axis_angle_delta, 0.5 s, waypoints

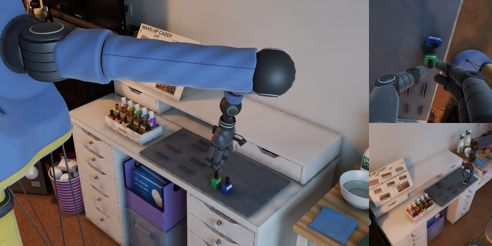R 584 -468 125, -2 14 -99, -100 6 3, 16, tips 0 -20 177, 15 18 178, -15 19 178. Base. Camera -639 -1132 1136, 71 48 -51, 55 -83 -1

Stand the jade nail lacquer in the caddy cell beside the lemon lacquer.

position: -0.1 -0.1 -4.1; rotation: 0.11 0.24 -0.96 0.9; gripper: 1.9; thumb: 0.0 -0.2 0.0; index: 0.0 0.2 0.0; middle: 0.0 0.1 0.0
base: 0.0 0.0 0.0
